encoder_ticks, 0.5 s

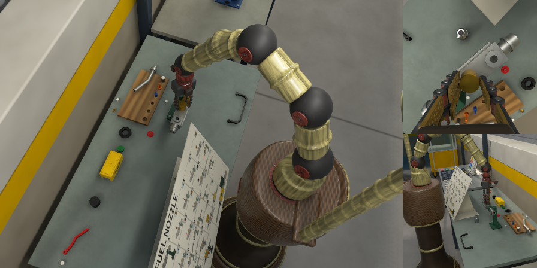R joints 31 26 35 86 0 32 -168, 525 -291 217, 0 0 -100, 68 73 0, 37. Torso joints 424. Base. Camera 374 526 1556, 2 -46 -89, -97 -23 9
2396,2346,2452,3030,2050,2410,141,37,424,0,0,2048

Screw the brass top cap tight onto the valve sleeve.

2396,2347,2451,3029,2051,2412,339,27,424,0,0,2048
